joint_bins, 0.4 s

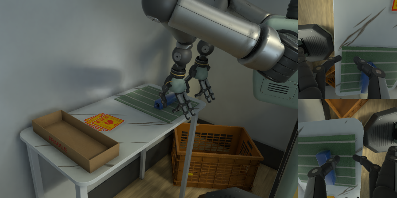R joints 116 24 -117 133 -65 1 25, 392 -104 73, 12 -2 -99, -98 16 -12, 31, tips 0 -28 145, 23 100 132, 0 21 146, -23 100 131. L joints 114 28 -117 129 -65 1 -2, 421 108 71, 12 -2 -99, 98 -18 12, 30, tips 0 25 145, 23 -103 129, 0 -23 147, -23 -101 130. Torso joints 594. Base. Camera 85 960 516, 42 -81 -41, -87 -48 6

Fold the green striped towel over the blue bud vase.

122 131 123 137 129 116 132 40 128 131 128 128 128 127 128 126 128 128 128 128 118 111 130 128 129 119 145 61 128 128 128 128 128 128 128 128 128 128 128 128 128 128 128 128
